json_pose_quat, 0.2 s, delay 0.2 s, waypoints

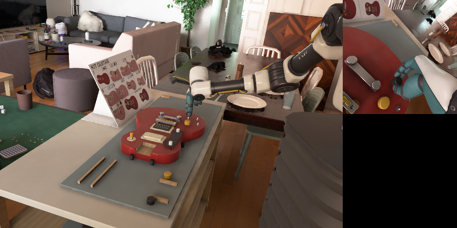R 297 -688 90, 0 0 -100, -9 -100 0, 18, tips 14 29 124, 24 61 126, 6 63 125, -10 43 56, -22 42 51. Base. Camera 473 534 604, -7 -92 -40, -100 4 9
{"arm": {"position": [0.297, -0.688, 0.090], "rotation": [0.000, -0.999, 0.045, -0.001], "gripper": 0.018, "thumb": [0.014, 0.029, 0.124], "index": [0.024, 0.061, 0.126], "middle": [0.006, 0.063, 0.125], "ring": [-0.010, 0.043, 0.056], "little": [-0.022, 0.042, 0.051]}, "base": [0.000, 0.000, 0.000]}

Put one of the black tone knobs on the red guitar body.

{"arm": {"position": [0.299, -0.688, 0.080], "rotation": [0.001, -0.999, 0.043, 0.000], "gripper": 0.002, "thumb": [0.015, 0.037, 0.122], "index": [0.023, 0.057, 0.124], "middle": [0.006, 0.058, 0.123], "little": [-0.022, 0.041, 0.051]}, "base": [0.001, 0.000, 0.000]}
